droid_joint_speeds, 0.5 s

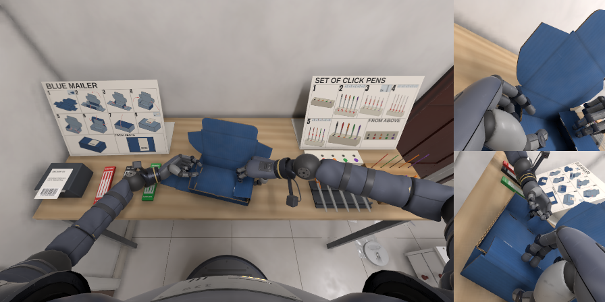R joints 45 51 -81 109 76 -24 -32, 428 -77 62, 15 23 -96, 24 94 26, 39, tips 15 17 124, 24 70 125, 7 70 125, -10 41 65, -21 39 59. L joints 11 32 -30 73 133 -51 -24, 474 110 63, -24 -96 -14, -97 24 0, 15, tips 22 -25 124, 18 -66 125, 6 -44 71, -10 -41 63, -22 -39 57. Torso joints 770. Base. Head 0 54. Camera 120 -1 671, 58 0 -81, 0 -100 0

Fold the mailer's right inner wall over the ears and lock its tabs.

[0.00, 0.00, 0.00, -0.01, 0.01, 0.00, -0.01, 0.61, 0.000, 0.000, 0.000, 0.000, 0.000, 0.000, 0.000, 0.000, 0.000, 0.000, 0.000, 0.000, 0.000, 0.000, 0.000, 0.01, -0.04, 0.01, -0.06, -0.02, -0.02, -0.10, 1.00, 0.008, -0.066, -0.026, 0.009, 0.062, -0.025, 0.000, 0.000, -0.010, 0.000, 0.000, -0.010, 0.001, -0.002, -0.005, 0.000, 0.000, 0.000, 0.000, 0.00, 0.00]
